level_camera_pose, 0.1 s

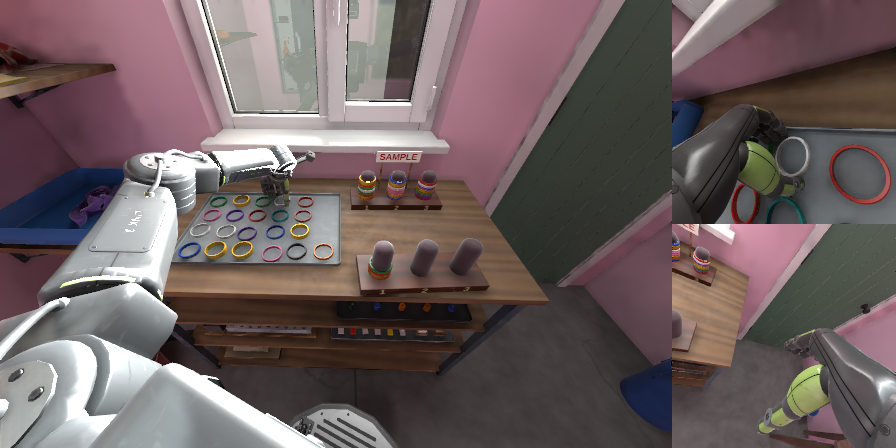R 520 156 162, 0 100 0, 39 0 92, 96, tips 15 -12 123, 21 106 124, 4 106 125, -13 107 122, -28 104 102. L -198 485 660, 0 100 0, 58 0 -82, 61, tips 15 -9 125, 21 -84 126, 4 -85 125, -12 -86 121, -28 -91 109. Base. Head 23 43. Camera 511, 0 68 73, 100 0 0
R630539291500600500539500592096t500500500i500500500m500500500r500500500l500500500 L451621415500600500558500418061t500500500i500500500m500500500r500500500l500500500 B500500500 E500500

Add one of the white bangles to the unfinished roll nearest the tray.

R630539290 L451623415500600500558500418062
